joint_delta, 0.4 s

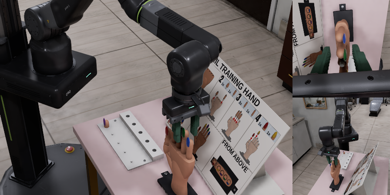R joints 18 57 41 3 82 16, 697 -265 233, 2 4 -100, -57 -82 -5, 40. Torso joints 506. Camera 1022 -1111 1018, -37 71 -60, 89 46 0

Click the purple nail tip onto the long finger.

R499454486500559504500
